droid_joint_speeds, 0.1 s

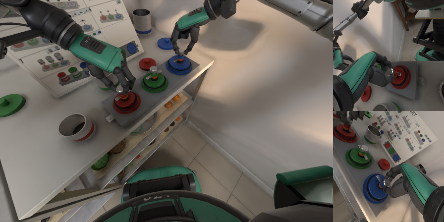R joints 105 52 -84 90 111 -61 -33, 590 -138 95, 3 5 -100, 39 92 6, 19, tips 14 30 124, 24 64 126, 6 63 125, -10 40 61, -21 40 56. L joints 99 57 -77 114 123 -72 -53, 419 85 94, -2 -7 -100, 29 95 -8, 18, tips 16 -29 124, 24 -63 126, 6 -63 125, -10 -40 61, -21 -40 54. Torso joints 152. Base. Camera 182 -11 352, 49 -10 -87, -14 -99 4

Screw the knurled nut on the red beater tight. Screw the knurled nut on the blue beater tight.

[0.40, 0.20, -0.40, 0.75, -1.47, 0.27, 2.73, 0.96, 0.000, 0.000, 0.000, 0.000, 0.000, 0.000, 0.000, 0.000, 0.000, 0.000, 0.000, 0.000, 0.000, 0.000, 0.000, 0.30, -0.73, -0.27, -0.76, 0.37, -1.10, -1.42, 0.96, 0.000, 0.000, 0.000, 0.000, 0.000, 0.000, 0.000, 0.000, 0.000, 0.001, -0.010, -0.018, -0.006, 0.002, -0.016, -0.011, 0.000, 0.000, 0.00]
